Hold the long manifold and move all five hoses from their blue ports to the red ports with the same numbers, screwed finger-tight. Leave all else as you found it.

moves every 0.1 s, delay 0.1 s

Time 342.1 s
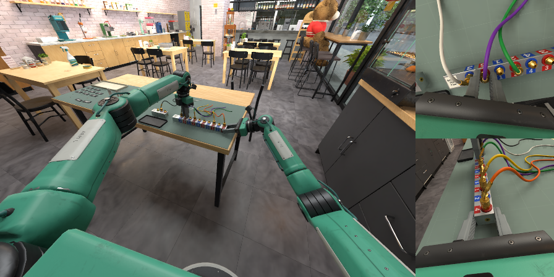C540 R522615406414537536538500592035e586613296 L467611429500600498582499443018e425559346

L500499499500444500500
L500499499500444501500
L501499498500445501500
L501498498500465500492
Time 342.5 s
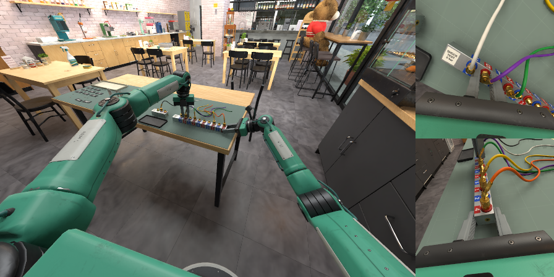C540 R522615406414537536538500592035e586613296 L467612429500600498597501523018e425559346

L500498498500509500500
L500498498500543500500
L500498498500555500500
L500498498500556499493
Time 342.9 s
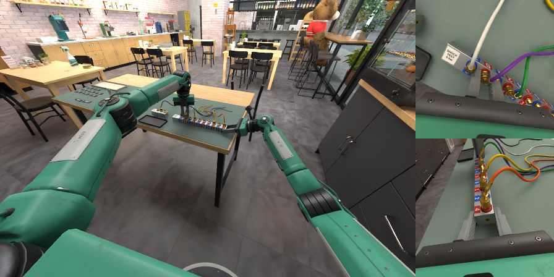C540 R522615406414537536538500592035e586613296 L467611429500600498598500480015e425559346

L500498498500555499500
L500498498500555500500
L501498498500555500500
L501498498500545499510
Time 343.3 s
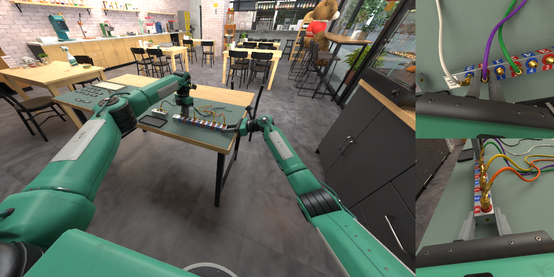C540 R522615406414537536538500592035e586613296 L467612429499600498551499414015e425559346

L501498498500523499503
L500498498500497500500
L500499499500468501500
L501499499500450500500
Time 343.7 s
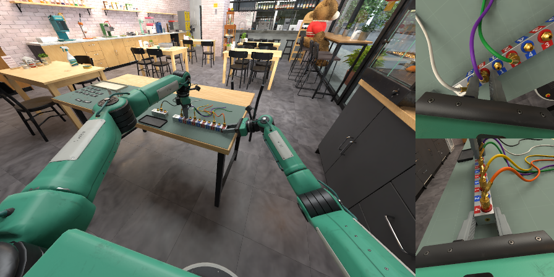C540 R522615406414537536538500592035e586613296 L467611429500600498552499414018e425559346

L501499498500445500500
L500499498500445500500
L500499498500445501500
L500499499500445501500
